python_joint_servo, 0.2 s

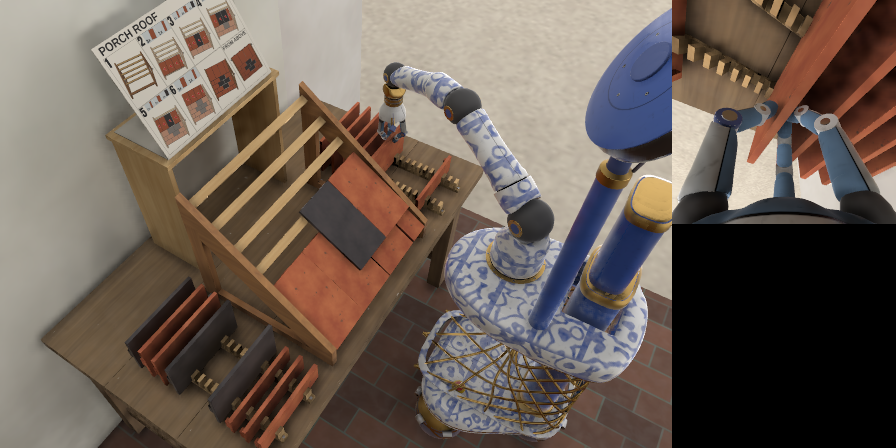R joints 26 58 -4 56 4 66 -29, 603 -287 840, 0 1 -100, 100 -2 0, 7, tips 0 -16 147, 3 6 146, -9 6 144. Torso joints 481. Base. Camera -30 1040 2173, 34 -53 -78, -85 -53 -1
arm.servo_j([0.461, 1.007, -0.062, 0.984, 0.065, 1.152, -0.503])
arm.gripper.move(0.007)
arm.move_thumb(0.000, -0.016, 0.147)
arm.move_index(0.003, 0.006, 0.146)
arm.move_middle(-0.009, 0.006, 0.144)
torso.move(0.481)
base.move(0.000, 0.000, 0.000)

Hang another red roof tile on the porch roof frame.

arm.servo_j([0.457, 1.004, -0.065, 0.987, 0.061, 1.150, -0.499])
arm.gripper.move(0.029)
arm.move_thumb(0.000, 0.014, 0.126)
arm.move_index(-0.027, -0.016, 0.113)
arm.move_middle(0.021, -0.012, 0.117)
